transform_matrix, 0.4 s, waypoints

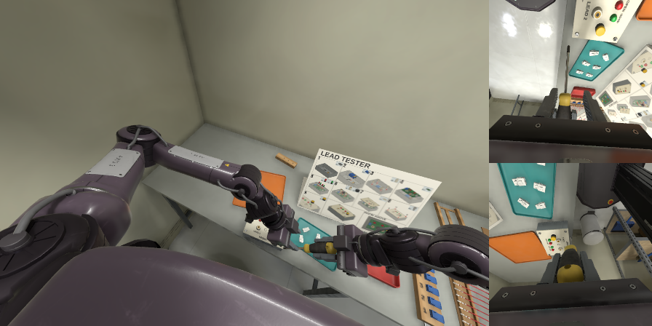R 310 -148 208, -1 55 -84, -100 0 1, 33. L 319 -80 192, 1 -61 -79, 100 0 1, 44. Base. Head 20 50. Camera 125 23 756, 60 22 -77, 34 -94 0
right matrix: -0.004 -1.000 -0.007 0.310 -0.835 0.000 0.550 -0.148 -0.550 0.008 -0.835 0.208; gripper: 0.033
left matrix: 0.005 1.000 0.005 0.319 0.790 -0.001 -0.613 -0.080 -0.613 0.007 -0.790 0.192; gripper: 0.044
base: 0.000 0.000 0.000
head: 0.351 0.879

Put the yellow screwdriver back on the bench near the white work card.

right matrix: -0.006 -1.000 0.001 0.312 -0.759 0.005 0.651 -0.148 -0.651 0.003 -0.759 0.203; gripper: 0.000
left matrix: 0.002 1.000 0.003 0.312 0.702 0.001 -0.712 -0.085 -0.712 0.003 -0.702 0.211
